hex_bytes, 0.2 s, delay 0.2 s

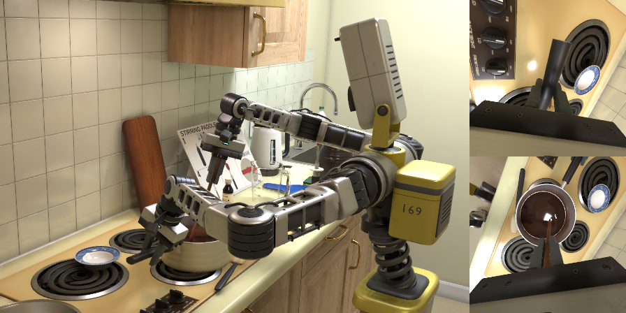R -43 438 1450, -25 96 -9, -95 -26 -19, 9. L -186 581 1246, -37 91 19, -77 -42 49, 23. Base. Camera 673, 1 25 97, 100 -4 0

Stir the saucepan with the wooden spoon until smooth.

8FF7E280A81089F7F9FFF800800800800800800D7B800800800
